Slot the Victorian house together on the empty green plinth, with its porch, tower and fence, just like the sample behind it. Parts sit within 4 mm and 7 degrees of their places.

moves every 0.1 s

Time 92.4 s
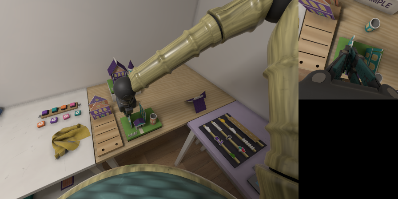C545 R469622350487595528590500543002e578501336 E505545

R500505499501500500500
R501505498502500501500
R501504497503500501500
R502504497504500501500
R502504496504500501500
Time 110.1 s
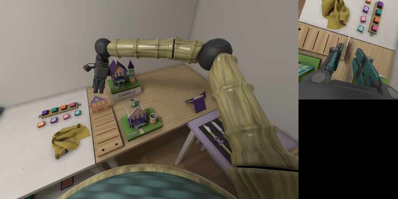C545 R424606380464591481457502590036e561546359 E505545

R497508498
hold
hold
hold
R497507498
R494514496
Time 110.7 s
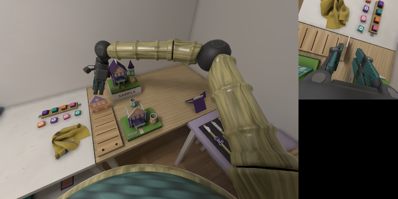C545 R423608379464591482457501590036e561547359 E505545

R492519496
R491521496
R491519496
R493515497
R496511498
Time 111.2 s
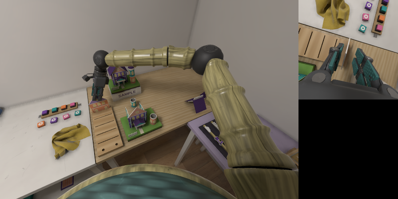C545 R419618377464591481457501590036e557552360 E505545

R498508498
R499504499
hold
hold
R499499500501500500464
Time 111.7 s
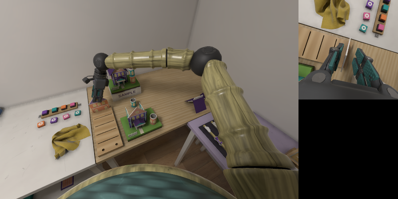C545 R418621377464591481457501590036e556553360 E505545

hold
R500500499
hold
hold
hold
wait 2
